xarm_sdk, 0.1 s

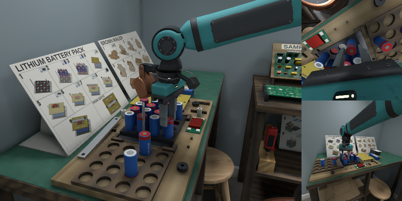R 528 122 896, 0 0 -100, 13 99 0, 40. Camera 289 711 1217, 42 -83 -38, -90 -45 -1
arm.set_servo_cartesian([528.1, 122.5, 896.0, -179.9, -0.1, 172.7])
arm.set_gripper_position(307)

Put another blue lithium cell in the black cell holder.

arm.set_servo_cartesian([531.4, 134.0, 919.8, -179.8, 0.0, 172.7])
